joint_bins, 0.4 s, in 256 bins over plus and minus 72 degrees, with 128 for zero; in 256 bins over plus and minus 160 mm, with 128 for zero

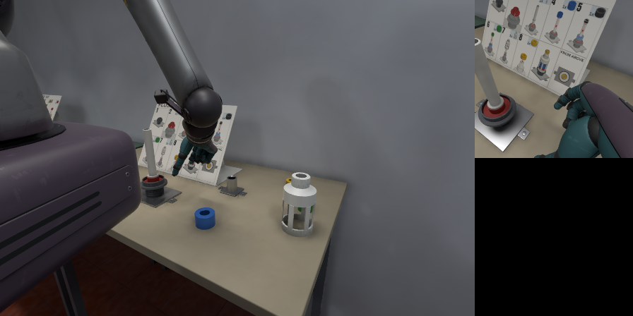R joints -17 54 -30 122 130 57 -108, 493 56 984, 2 50 -87, 100 -2 1, 50, tips 15 2 124, 15 91 125, 6 43 74, -10 40 66, -21 39 60. Torso joints 852. Base. Camera -38 -246 1204, 91 26 -32, 28 -96 0

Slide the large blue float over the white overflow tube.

147 141 123 129 123 146 117 132 128 128 128 128 128 128 128 128 128 128 128 128 128 128 128 128 128 128 128
